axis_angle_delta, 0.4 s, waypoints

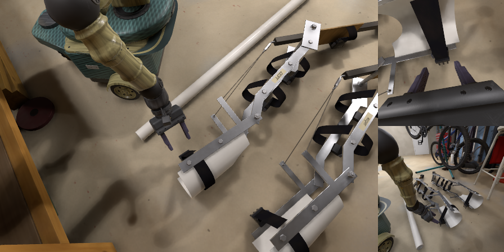R 273 -432 100, 36 -46 -81, -74 -67 6, 64. Camera 434 -731 871, -15 42 -89, 99 13 -11

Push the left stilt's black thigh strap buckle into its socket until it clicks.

position: 0.2 -0.7 -1.3; gripper: 6.1
